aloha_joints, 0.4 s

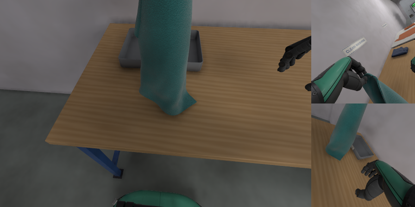R joints 91 99 -70 128 102 -57 -6, 428 -296 203, 7 5 -100, 81 57 8, 51, tips 14 14 125, 21 80 126, 4 81 125, -13 81 122, -28 83 109. L joints 98 26 -29 96 77 -80 11, 509 29 534, 36 -45 -82, -50 64 -58, 1, tips 16 -41 122, 21 -58 125, 4 -57 125, -12 -52 121, -27 -54 109. Torso joints 210. Base. Head 5 45. Camera 150 7 448, 58 6 -81, 9 -100 -1
[1.716, 0.455, -0.498, 1.671, 1.343, -1.402, 0.186, 0.01, 0.016, -0.041, 0.122, 0.021, -0.058, 0.125, 0.004, -0.057, 0.125, -0.012, -0.052, 0.121, -0.027, -0.054, 0.109, 1.584, 1.723, -1.219, 2.233, 1.781, -0.987, -0.107, 0.53, 0.014, 0.014, 0.125, 0.021, 0.080, 0.126, 0.004, 0.081, 0.125, -0.013, 0.081, 0.122, -0.028, 0.083, 0.109, 0.210, 0.000, 0.000, 0.000, 0.088, 0.787]

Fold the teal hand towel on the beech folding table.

[1.716, 0.455, -0.497, 1.671, 1.343, -1.402, 0.186, 0.00, 0.017, -0.049, 0.119, 0.020, -0.051, 0.123, 0.004, -0.054, 0.123, -0.012, -0.052, 0.121, -0.027, -0.054, 0.109, 1.584, 1.723, -1.219, 2.234, 1.782, -0.987, -0.107, 0.54, 0.015, 0.014, 0.125, 0.021, 0.080, 0.126, 0.004, 0.081, 0.125, -0.013, 0.081, 0.122, -0.027, 0.083, 0.109, 0.210, 0.000, 0.000, 0.000, 0.089, 0.784]
